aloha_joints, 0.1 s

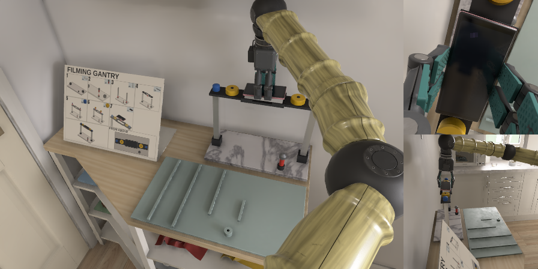R joints 99 14 94 61 90 96 120, 950 0 287, 10 -2 -99, -96 -27 -9, 58. Torso joints 602. Camera 232 -277 765, 61 44 -66, 56 -83 -5
[1.732, 0.251, 1.633, 1.056, 1.568, 1.681, 2.103, 0.52, 0.602]

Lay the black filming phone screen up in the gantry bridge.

[1.728, 0.255, 1.635, 1.060, 1.567, 1.671, 2.103, 0.44, 0.602]
